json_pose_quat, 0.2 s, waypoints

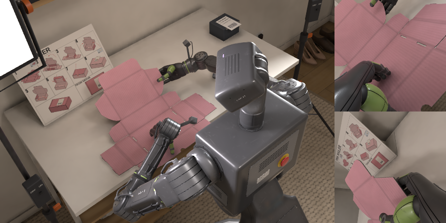R 661 -116 906, -11 99 -1, 88 9 -46, 42, tips 15 20 124, 21 78 126, 4 77 125, -12 76 122, -28 79 109. L 409 33 818, -1 0 -100, -97 25 1, 92, tips 15 7 125, 21 -101 125, 4 -99 125, -12 -101 122, -28 -100 104. Base. Camera -431 566 2017, 58 -38 -72, -62 -78 -9
{"right": {"position": [0.661, -0.116, 0.906], "rotation": [0.620, -0.587, -0.401, -0.333], "gripper": 0.042, "thumb": [0.015, 0.020, 0.124], "index": [0.021, 0.078, 0.126], "middle": [0.004, 0.077, 0.125], "ring": [-0.012, 0.076, 0.122], "little": [-0.028, 0.079, 0.109]}, "left": {"position": [0.409, 0.033, 0.818], "rotation": [0.005, 0.612, -0.791, -0.001], "gripper": 0.092, "thumb": [0.015, 0.007, 0.125], "index": [0.021, -0.101, 0.125], "middle": [0.004, -0.099, 0.125], "ring": [-0.012, -0.101, 0.122], "little": [-0.028, -0.100, 0.104]}, "base": [0.000, 0.000, 0.000]}

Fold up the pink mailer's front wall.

{"right": {"position": [0.639, -0.118, 0.924], "rotation": [0.584, -0.569, -0.453, -0.361], "gripper": 0.039, "thumb": [0.015, 0.019, 0.124], "index": [0.022, 0.074, 0.126], "middle": [0.004, 0.075, 0.125], "ring": [-0.012, 0.075, 0.122], "little": [-0.028, 0.077, 0.109]}, "left": {"position": [0.406, 0.034, 0.808], "rotation": [0.012, 0.613, -0.790, -0.014], "thumb": [0.015, 0.006, 0.124], "middle": [0.004, -0.101, 0.127], "little": [-0.028, -0.101, 0.104]}, "base": [0.000, 0.000, -0.001]}
